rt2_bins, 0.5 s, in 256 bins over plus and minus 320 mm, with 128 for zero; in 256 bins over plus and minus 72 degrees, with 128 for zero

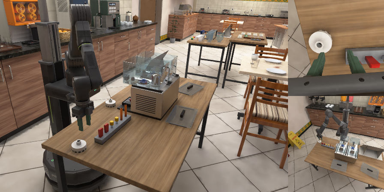R 437 -386 113, 0 1 -100, 0 100 1, 48. Base. Camera 1081 -1108 714, -37 83 -42, 90 42 4

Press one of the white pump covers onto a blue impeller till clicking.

0 125 112 114 128 128 128 144 128 128 128
